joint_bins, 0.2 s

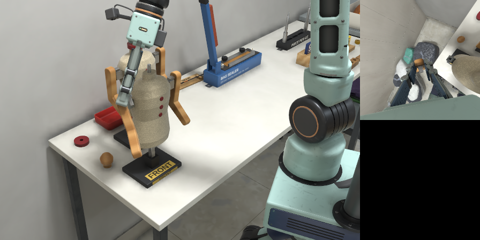R joints 34 3 35 108 30 65 -33, 453 135 324, 12 49 -86, 40 -82 -41, 26. Torso joints 284. Camera 28 842 799, 31 -77 -55, -92 -38 1

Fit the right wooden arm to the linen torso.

128 129 128 124 128 126 101 0 128
